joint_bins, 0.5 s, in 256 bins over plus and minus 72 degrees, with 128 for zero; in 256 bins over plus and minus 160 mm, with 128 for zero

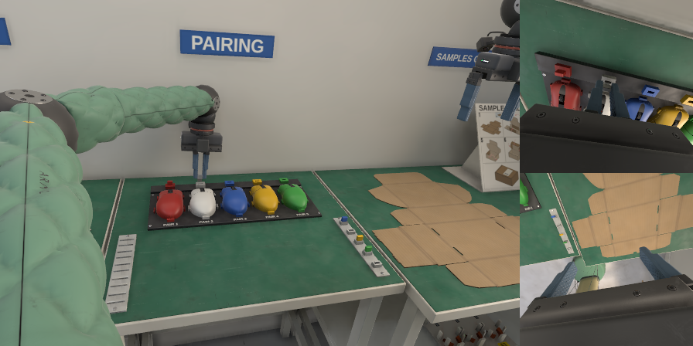R joints -16 126 25 111 124 -83 32, 644 -439 332, 0 0 -100, 0 -100 0, 110. L joints 96 20 -104 60 103 -91 37, 981 126 53, -14 6 -99, -3 -100 -6, 14. Torso joints 528. Base. Camera 123 217 494, 85 -27 -45, -27 -96 8

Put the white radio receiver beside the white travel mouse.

128 128 128 128 128 128 128 255 127 128 128 128 128 128 128 0 128 128 128 128
